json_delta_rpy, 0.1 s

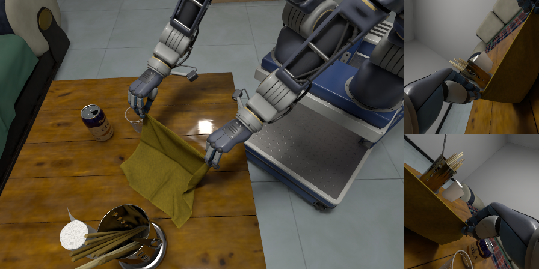R 739 -303 710, 41 3 -91, 91 5 41, 0, tips 12 32 105, 17 42 105, 3 39 106, -11 38 102. L 724 -69 710, 40 -7 -91, -90 18 -41, 0, tips 10 -35 105, 16 -42 105, 4 -43 106, -11 -38 102. Camera 940 115 1217, -41 -40 -82, -67 74 -2

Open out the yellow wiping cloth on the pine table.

{"right": {"position": {"x": -14.5, "y": -1.5, "z": -14.0}}, "left": {"position": {"x": -13.8, "y": -0.2, "z": -13.7}, "rotation": {"roll": 0.1, "pitch": 0.3, "yaw": 0.0}}}
